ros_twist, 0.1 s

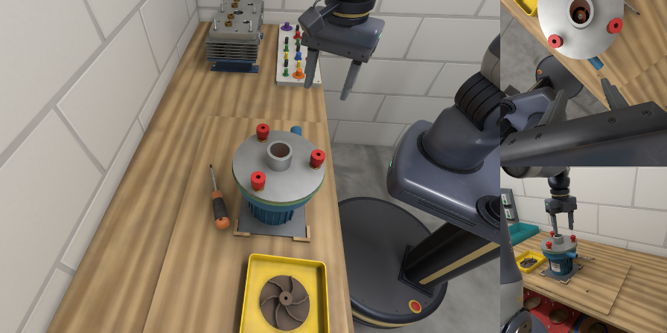R 366 264 307, 0 0 -100, 100 2 0, 60. Base. Camera 262 693 596, 33 -52 -78, -85 -53 0

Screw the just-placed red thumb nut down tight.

twist: {linear: {x: -0.020, y: -0.020, z: 0.000}, angular: {x: 0.00, y: 0.00, z: 0.00}}
gripper: {position: 0.060}
cmd_vel: {linear: {x: 0.000, y: 0.000}, angular: {z: 0.00}}
